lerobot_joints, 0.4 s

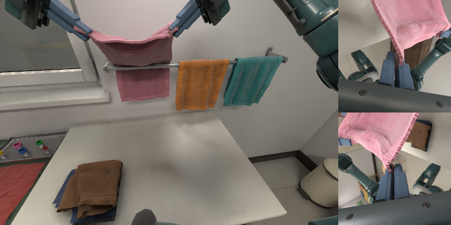R joints 108 33 -66 70 -46 94 41, 473 -85 1296, -11 74 -66, 22 -63 -74, 3. L joints 118 39 -83 69 145 -91 33, 476 117 1293, -10 -74 -67, -20 -64 74, 4. Torso joints 385. Base. Camera 115 -13 1327, 79 -12 -60, -15 -99 0
{"right_j1.pos": 108.5, "right_j2.pos": 33.3, "right_j3.pos": -66.4, "right_j4.pos": 70.0, "right_j5.pos": -46.4, "right_j6.pos": 93.7, "right_j7.pos": 40.6, "right_grip.pos": 3, "left_j1.pos": 117.5, "left_j2.pos": 38.5, "left_j3.pos": -83.4, "left_j4.pos": 69.4, "left_j5.pos": 144.6, "left_j6.pos": -91.3, "left_j7.pos": 33.5, "left_grip.pos": 4, "t1.pos": 385.2, "forward.pos": 0.0, "left.pos": 0.0, "turn_left.pos": 0.0}

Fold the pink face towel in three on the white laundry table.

{"right_j1.pos": 107.5, "right_j2.pos": 33.8, "right_j3.pos": -66.0, "right_j4.pos": 71.2, "right_j5.pos": -46.8, "right_j6.pos": 93.2, "right_j7.pos": 40.8, "right_grip.pos": 0, "left_j1.pos": 117.1, "left_j2.pos": 39.2, "left_j3.pos": -83.7, "left_j4.pos": 70.6, "left_j5.pos": 144.6, "left_j6.pos": -90.5, "left_j7.pos": 33.3, "left_grip.pos": 5, "t1.pos": 396.7, "forward.pos": -0.2, "left.pos": 0.0, "turn_left.pos": 0.0}
